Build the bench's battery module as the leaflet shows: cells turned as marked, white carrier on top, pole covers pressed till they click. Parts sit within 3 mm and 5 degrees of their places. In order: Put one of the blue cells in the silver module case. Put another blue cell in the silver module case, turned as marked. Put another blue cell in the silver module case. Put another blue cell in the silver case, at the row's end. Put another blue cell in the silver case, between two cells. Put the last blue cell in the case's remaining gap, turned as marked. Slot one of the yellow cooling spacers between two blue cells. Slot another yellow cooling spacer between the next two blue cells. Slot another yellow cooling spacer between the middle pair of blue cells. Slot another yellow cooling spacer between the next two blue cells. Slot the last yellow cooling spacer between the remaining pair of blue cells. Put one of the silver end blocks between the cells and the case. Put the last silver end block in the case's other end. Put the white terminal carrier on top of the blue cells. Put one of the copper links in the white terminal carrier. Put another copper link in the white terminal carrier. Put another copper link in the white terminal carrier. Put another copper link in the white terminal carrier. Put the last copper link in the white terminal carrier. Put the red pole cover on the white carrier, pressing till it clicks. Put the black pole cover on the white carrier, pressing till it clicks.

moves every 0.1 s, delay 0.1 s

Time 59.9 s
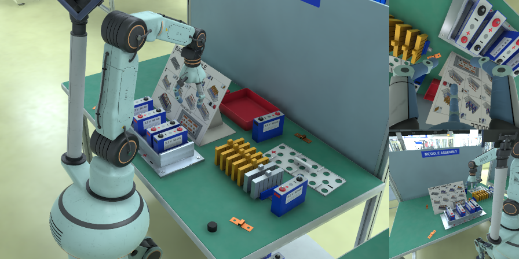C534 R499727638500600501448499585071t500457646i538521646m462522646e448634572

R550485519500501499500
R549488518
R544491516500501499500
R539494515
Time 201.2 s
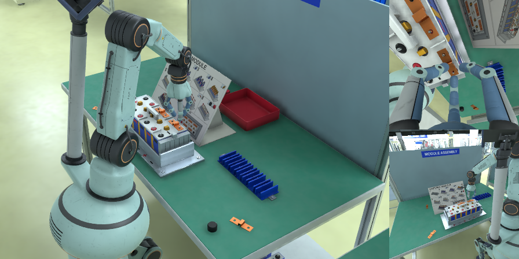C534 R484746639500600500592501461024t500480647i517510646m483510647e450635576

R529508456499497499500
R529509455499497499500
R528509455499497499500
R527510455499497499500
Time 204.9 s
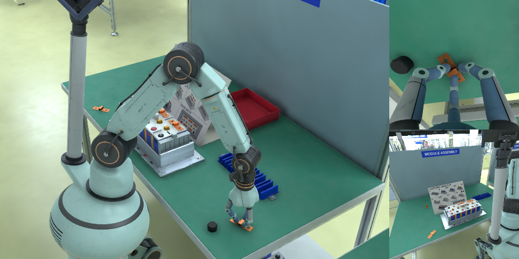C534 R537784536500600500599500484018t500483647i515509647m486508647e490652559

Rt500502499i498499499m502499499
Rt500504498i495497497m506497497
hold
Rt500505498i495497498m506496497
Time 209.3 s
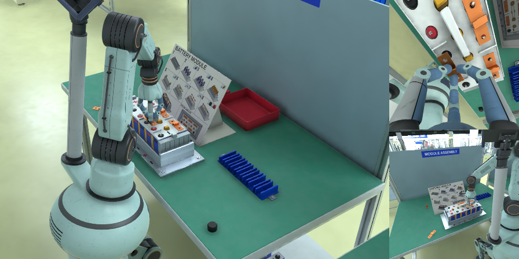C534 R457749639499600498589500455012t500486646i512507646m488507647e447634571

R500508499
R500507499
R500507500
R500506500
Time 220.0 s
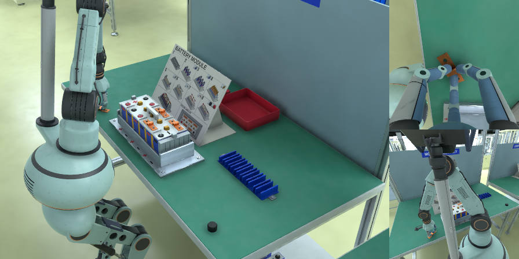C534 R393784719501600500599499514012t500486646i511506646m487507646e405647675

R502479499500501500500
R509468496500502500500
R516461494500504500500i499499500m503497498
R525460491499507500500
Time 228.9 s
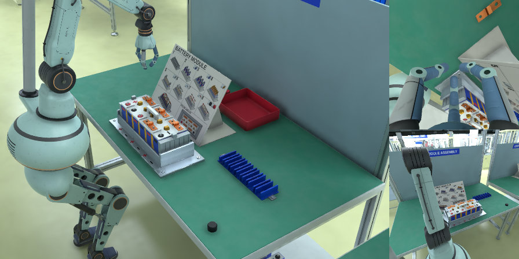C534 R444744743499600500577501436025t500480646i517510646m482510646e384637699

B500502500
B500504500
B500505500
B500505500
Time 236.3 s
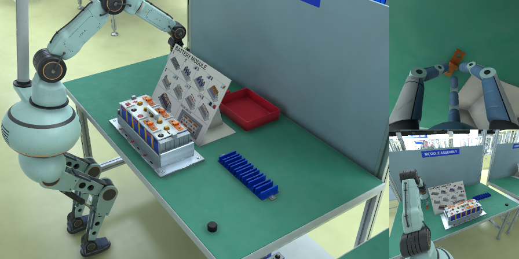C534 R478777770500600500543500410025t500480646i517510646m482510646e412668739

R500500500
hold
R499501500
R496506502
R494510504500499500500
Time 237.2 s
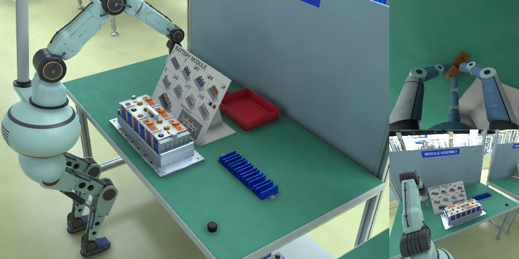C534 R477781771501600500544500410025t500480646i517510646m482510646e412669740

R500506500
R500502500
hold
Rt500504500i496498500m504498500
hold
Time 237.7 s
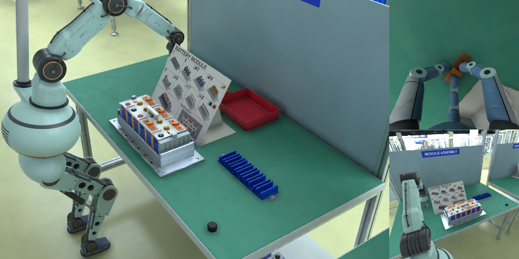C534 R476784771500600500544500410025t500480646i517510646m482510646e413670741

Rt500504500i496498500
Rt500504500i496498500m504498500
Rt500504500i496498500m504498500
Rt500499500i499499500m501500500
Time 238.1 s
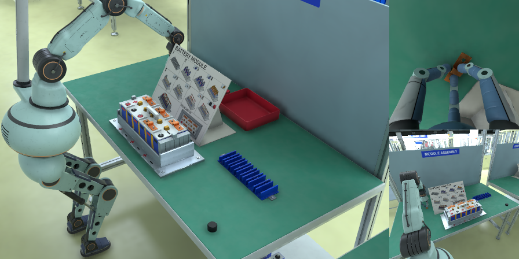C534 R476784771501600500544500410016t500484646i514508647m486508646e413670741

Rt500502498i495497497m504498497
Rm505497497
Rt500504499i494497497m506497497
hold
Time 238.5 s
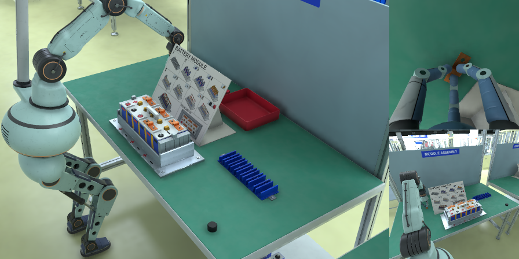C534 R476784771500600500544500410012t500486645i512507646m487507646e413670741

hold
hold
hold
R497493499
R493485498500499500500
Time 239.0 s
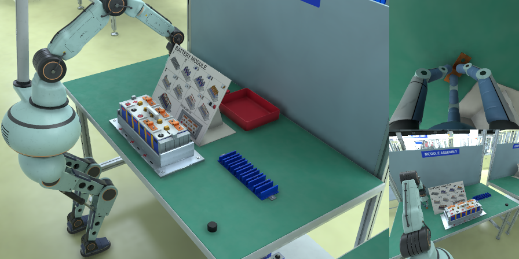C534 R476784771500600500544500410011t500487646i512506646m488506646e413670741

R486480494500498500500
R479479491500497500500
R475478488500496500500
R473478486499494500500
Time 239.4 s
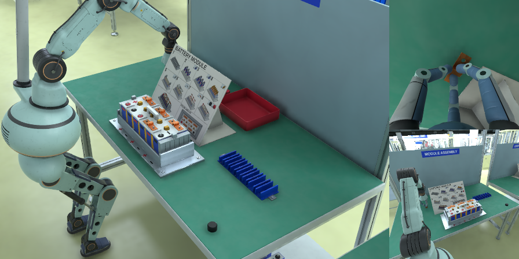C534 R470776769501600500547500412011t500487646i512506646m488506646e407662738

R474478483499492500500
R474478481500490501500
R476480478500488501500
R478481475499486501500
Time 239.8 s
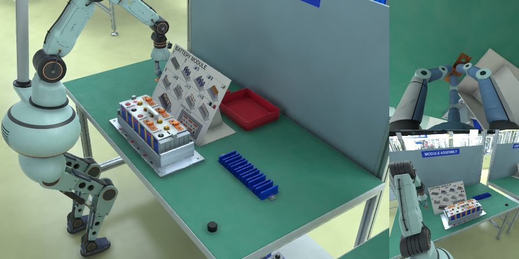C534 R459766762501600500557499418011t500487646i512506646m488506646e396651732

R479483471499483501500m506499498
R481484468499480501500
R483485466499478501500
R486487466499479501500i494499498
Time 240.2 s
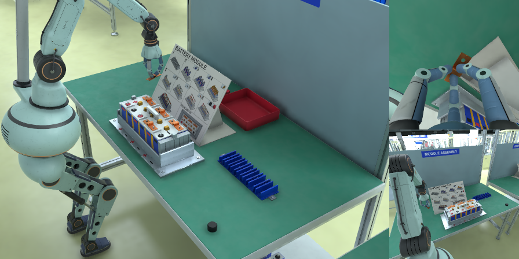C534 R449759749501600500576499435011t500487646i512506646m488507646e385643725

R490488465499479501500
R492489465500478501500
R493489461500477501500
R494488456499475501500
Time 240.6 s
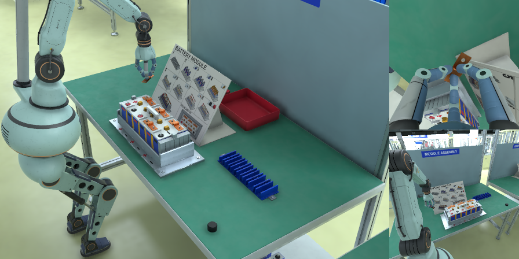C534 R444753734500600500593500463011t500487646i512507646m488507646e376638719

R495487452499473501500
R496487449499473501500
R497487448499474501500
R498487446500475501500
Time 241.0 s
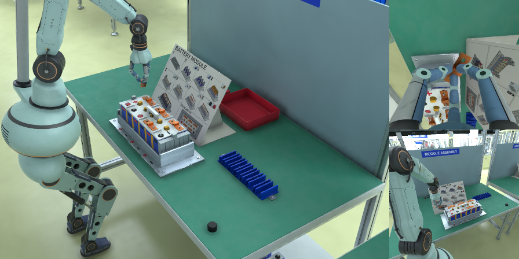C534 R441748714499600501600501502011t500487646i512507646m488507646e370636715

R498488447500478500500
R499490447499481500500
R499493446499483500500
R499495446499486501500
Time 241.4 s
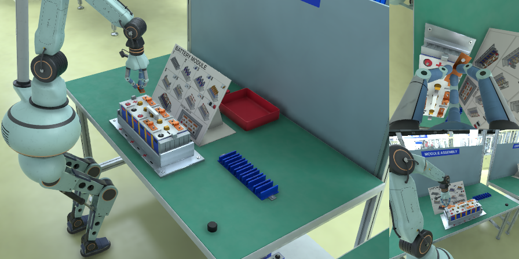C534 R439743690499600501593501536011t500487646i512507646m488507646e369636712

R499499447499489501500
R499502452498493500500m506499498
R499504464498496500500
R500505475
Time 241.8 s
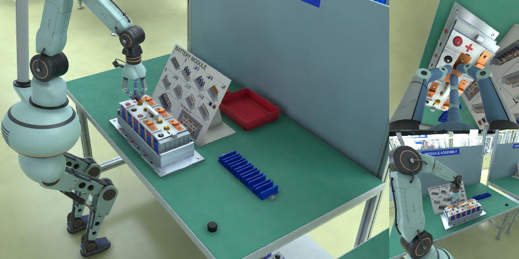C534 R438742668498600501586501551011t500487646i512507646m488507646e375637707

R501503487
Rt500502499m506498497
R500500500
hold
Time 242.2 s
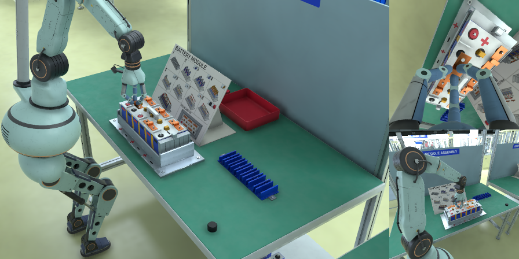C534 R438743661498600500585502552011t500487646i512507646m488507647e378638704

R500502500
R501510499499501500500
R501518498499501501500
R501516499
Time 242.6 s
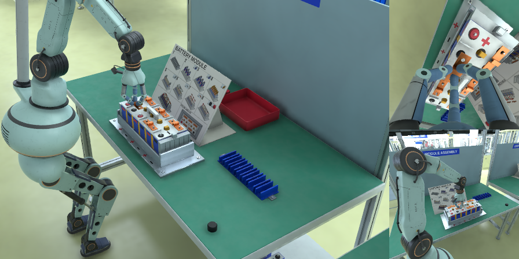C534 R438744661498600500585502552011t500488646i512507647m488507646e378638704

R500510500
R500506500
R500506500
R500506500
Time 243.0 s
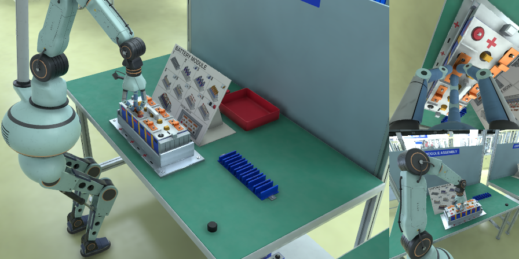C534 R438750661497600499586503551011t500488646i512507647m488507646e381639702

R500506500
R500504500
hold
hold
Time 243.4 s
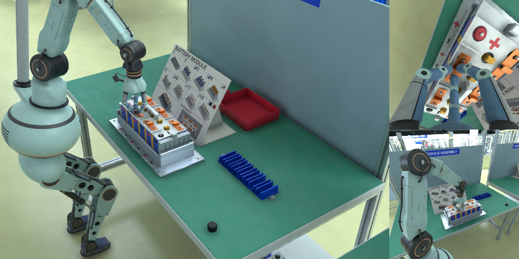C534 R438753661497600499586503551011t500487646i512507647m488507646e383640702

Rt500501499i495499498m504499498
Rt500501500i498500500m502500500
Rt500499500i501501500m499501500
Rt500497500i503502500m497502500
Rt500495500i505503500m496502500
Rt500492501i507504500m493504500
Ri505503500m495503500
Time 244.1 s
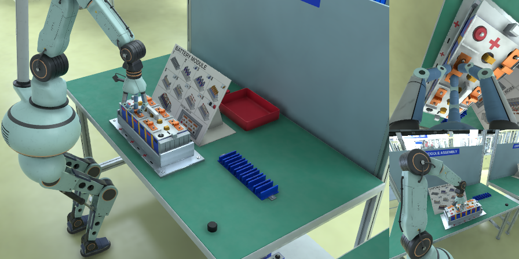C534 R438753661497600499586503551019t500484646i516509647m485509646e383640702

hold
Rt500498500m499500500
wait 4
R500499500
R500497500t500494500i505503500m495503500
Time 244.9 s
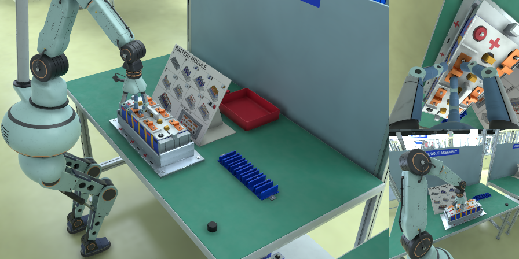C534 R438753661497600499586503551029t500478646i520511647m481511646e383640702

R502489501t500490500i508505500m492505500
R505481504
R512472509499497499500m495503500
R518466514499495498500i502501500
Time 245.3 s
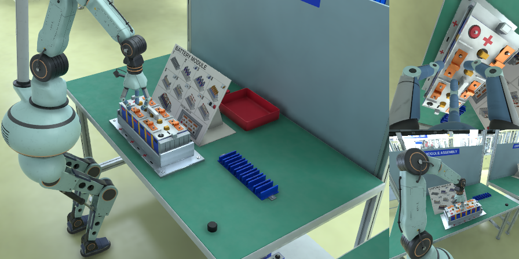C534 R440747662497600499585503552046t500469646i526515647m474515646e381639703

R524464520498493498500
R528464524498492498500
R531465527498491497500
R533469528497489496500
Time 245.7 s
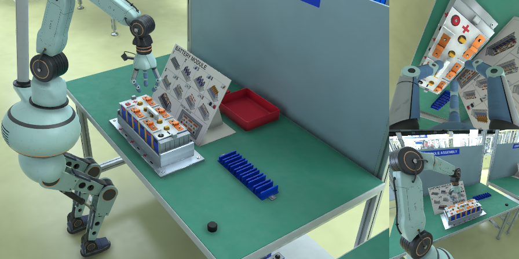C534 R451730671501600495579502561048t500468646i528516647m473516646e377638707

R534473530496488496500
R535476532496487496500
R536478535495486496500
R536482535495485495500
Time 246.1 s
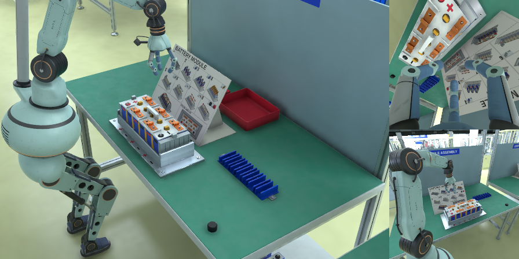C534 R465719682507599490568503573048t500468646i528516647m473516646e379638710

R537485535494484495500
R538487536493483495500
R539490537492482496500
R539493538491481496500
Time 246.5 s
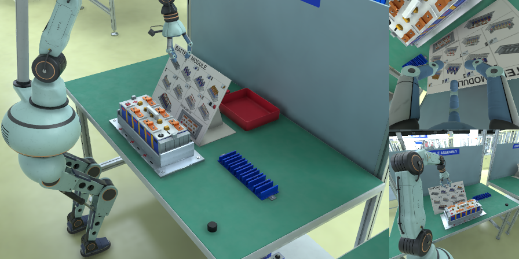C534 R481712697516597483549507587048t500468646i528516647m472516646e386641713

R537497536490481496500
R534500534489481496500
R530503529489483497500
R528505526489483497500
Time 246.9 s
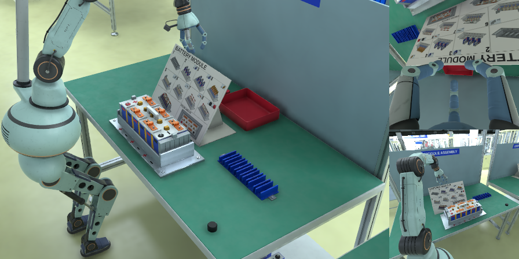C534 R500710714527592473520522595048t500468646i528516647m472516646e396647718

R527509525489483497500
R526513526488483498500
R528520528485481499500
R530528530482479499500
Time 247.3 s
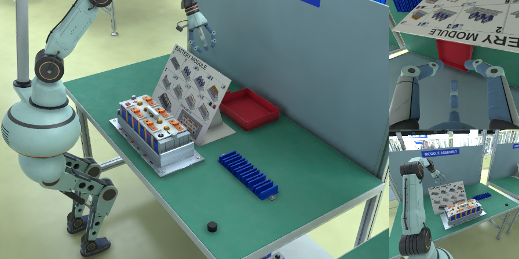C534 R512715725537586465496539592048t500468646i528516647m472516646e404655725

R527535528482481500500
R525541526482482500500
R521545523483484500500
R517547521486487500500
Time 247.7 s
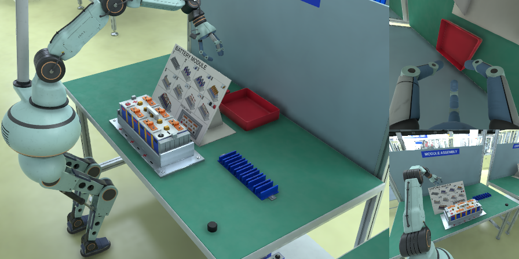C534 R525730737548575455472562573048t500468646i528516647m472516646e414667734

R514550519487490501500
R513552517488491501500
R511550516491493500500
R509550516492494500500
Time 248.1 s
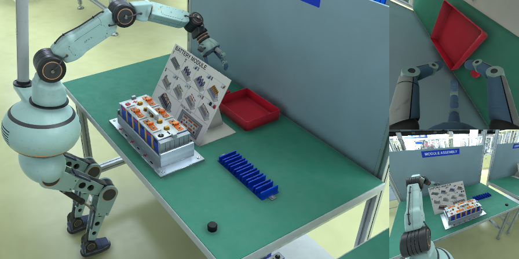C534 R531749744553568449461572557048t500468646i528516647m472516646e421683742

R508546515493495500500
R508542513494496500500
R506532510496497500500
R504523507498498500500
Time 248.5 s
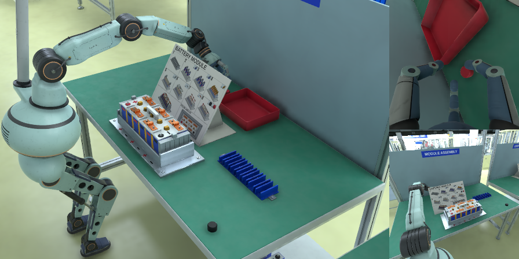C534 R535771751556563446456578545048t500468646i528516647m472516646e426701748

R502512504499499500500
hold
hold
hold
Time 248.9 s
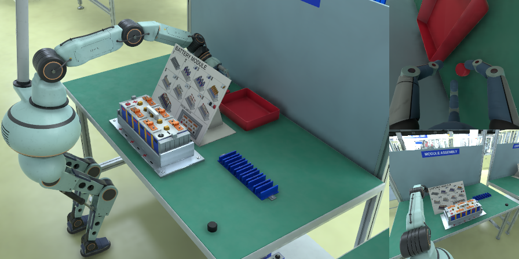C534 R536776752557562445455579543048t500468646i528516647m472516646e427708749

R505507495
R509514492
R507515494
R502511498
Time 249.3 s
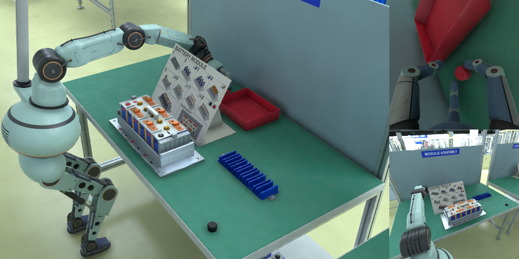C534 R538779750556562445455579543048t500468646i528516647m472516646e428712749

hold
R500502500
hold
Rt500510500i495497500m504498500
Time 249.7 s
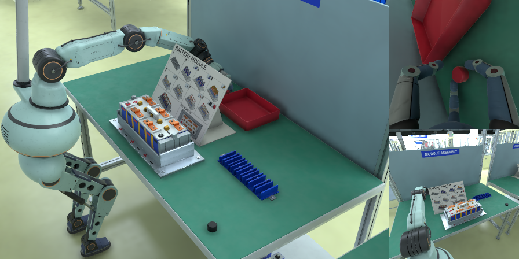C534 R538782750557562446455579543048t500468646i528516647m472516646e429714748

hold
Rt500505500m504498500
Rt500503500i495497500m504498500
Rm504497500
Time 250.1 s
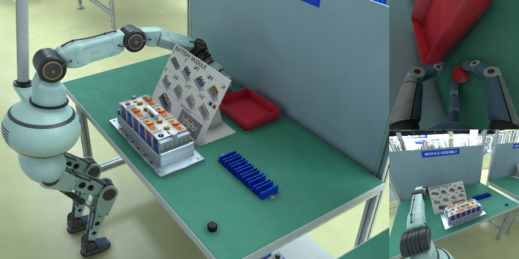C534 R539782750557562446456579543036t500476646i523513647m476514646e429714748

Rm504497500
Rt500502499i496498498m504498498
Rt500503498i494497497m505498497
Rt500499500i497500499m503499499
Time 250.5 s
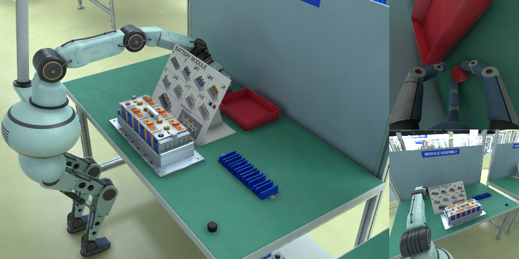C534 R539782750557562446456579543032t500478646i522512647m478512647e429714748

Rt500499501m504499501
Ri497501500
Ri496501500m505499500
Rm506499499
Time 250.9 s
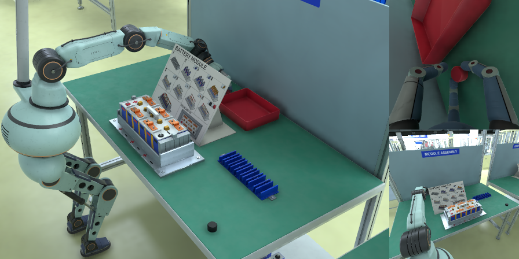C534 R539782750557562446456579543032t500478647i522511647m478512648e429714748

R499500501i495500499
R496500503i494499498m506499498
R491499507m506499498
R486500510i493499498m507499498
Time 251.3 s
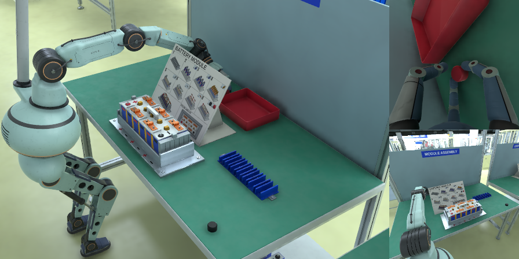C534 R538781750557562446456579543032t500478647i522512648m478511648e429713749

R482500512i493499498m507499498
R478500516i492499498m507499497
R474500519
R472500520i491499497m508500497
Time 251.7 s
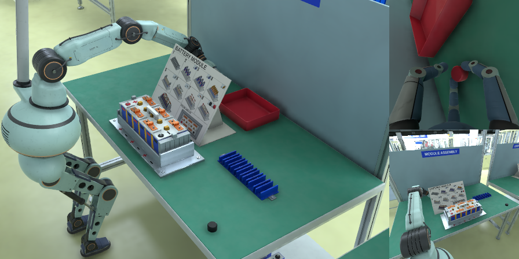C534 R529781757557562446456579543031t500478647i522512647m479511647e425706752

R471500520
R471500520i491498497
R471500521i491498497m509499497
R471500521i490498497
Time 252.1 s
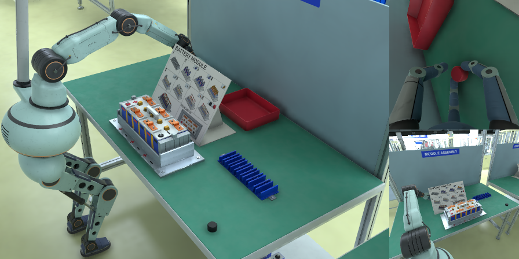C534 R516781766557561446456579543031t500478647i522512647m479512647e420699757

R471500520
R474499518i489498496
R477500517m510499496
R481500514
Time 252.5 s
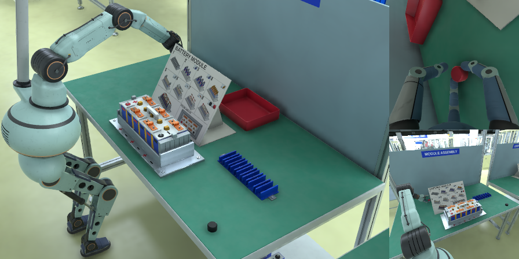C534 R504781775557561446456579543031t500478647i521511647m479512647e414694762

R485500511
R492500506i489499496m511498496
R497500502i488499496
hold
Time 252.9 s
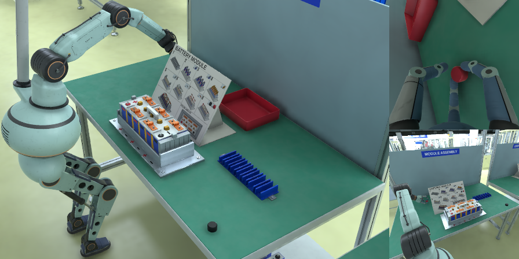C534 R499781779557562446456579543031t500478647i521511647m479512647e411693765

Rm512498497
Rt500496500i491501496m509500497
Rt500489500i498505497m501504498
Ri500506497m500505497
Ri501506497m499505497
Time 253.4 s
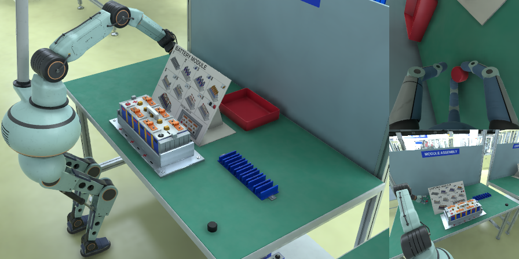C534 R499781779557562446456579543035t500474647i521513646m478513647e411693765

Rt500497500i502504499m498504499
Ri503502500m497502500
Ri504501501m497501501
Ri505499502m496499502
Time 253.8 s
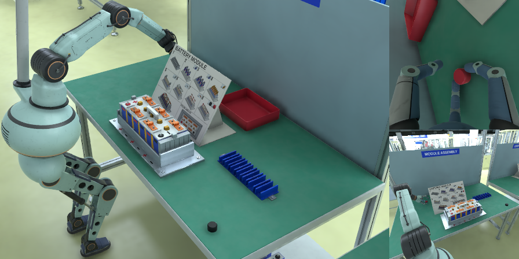C534 R499781779557562446456579543046t500467647i523519644m476518644e411693765

Ri504498502m496499502
hold
R500498500i501499501
R500492500501500501500
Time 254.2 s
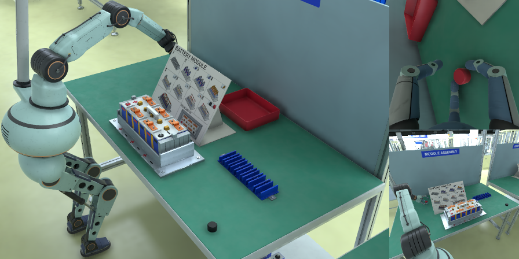C534 R499781779557562446456579543051t500466647i528517646m472517646e411693765

R500486500502501502500t500503500i498498500m502498500
R500486500507502505500t500504499i496498499m504497499
R501489499513503509500t500503500i498499500m502498500
R502492498519505514500t500503499i497498499m503498499
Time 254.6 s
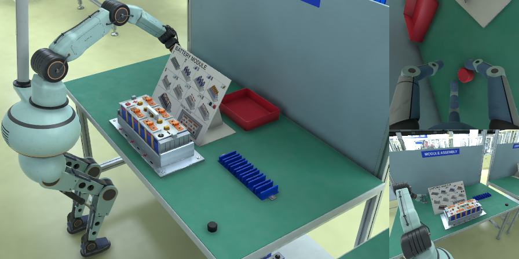C534 R499777779554566448453575547047t500469647i527516646m473516646e411689763

R501494499522506517500t500500501i500500501m500500501
R502495499523507519500t500499500
R502496499523507519500
R503498499521507519500
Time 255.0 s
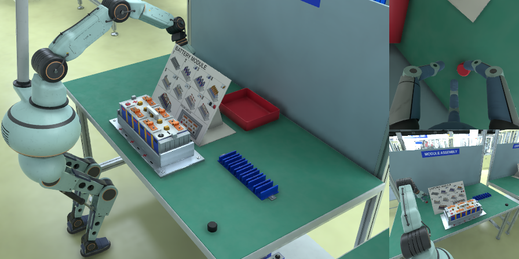C534 R499775779532590469445544571044t500470647i526515647m474515647e414683754

R502499498519507518500
R502500499516506515500
R501500499512504511500
R500501499507502507500
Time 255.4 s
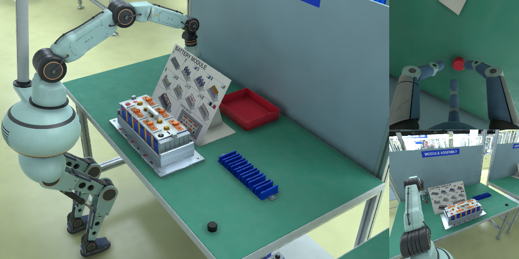C534 R499774780506600494446508584045t500469646i526515647m474515647e421686746

hold
hold
hold
R500500500
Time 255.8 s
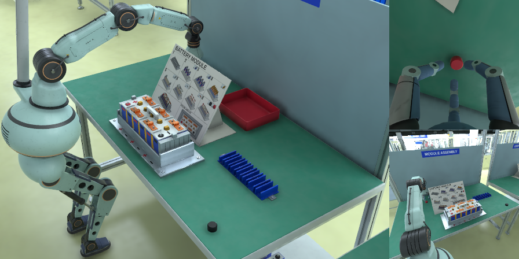C534 R498775780500600500447500585045t500469646i526515647m474515647e423688744

hold
R498505502
R496511503499500500500
R496514502
R499513501t500503500i498499499m502499499
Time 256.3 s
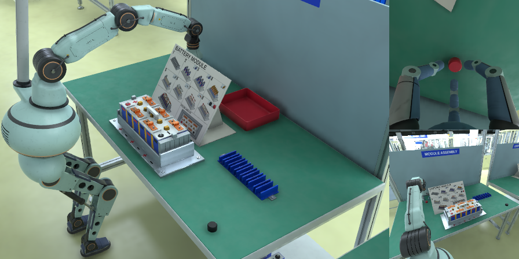C534 R497778781500600500447500585045t500469646i526515647m474515647e423689745

R500512500t500504499i494496498m506496498
R500511500t500502501i498499500m502499500
R499508500t500504499i493496498m507496498
Rt500500501i501501501m499501501
